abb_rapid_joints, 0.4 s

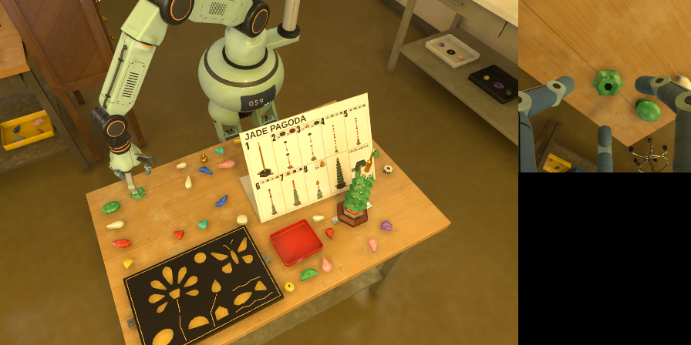R joints 65 49 88 13 39 -1, 215 -519 79, 2 -1 -100, 28 -96 1, 74, tips 0 -45 147, 39 23 147, -39 22 146. Torso joints 270. Base. Camera 1027 -472 1029, -55 26 -79, 45 89 -2
MoveAbsJ [65.0,49.1,88.0,12.8,39.4,-0.9], vmax, fine, tool0;
g_MoveTo 73.9;
Set_thumb [0.0,-44.7,146.8];
Set_index [39.1,22.8,146.6];
Set_middle [-38.9,22.5,146.4];
Set_torso [270.4];
Set_base [0.0,0.0,0.0];

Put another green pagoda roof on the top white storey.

MoveAbsJ [65.3,52.3,84.7,12.0,39.5,0.4], vmax, fine, tool0;
Set_thumb [0.0,-44.9,146.8];
Set_index [38.8,22.7,146.6];
Set_middle [-38.8,23.1,146.4];
Set_base [-0.2,-0.1,0.0];
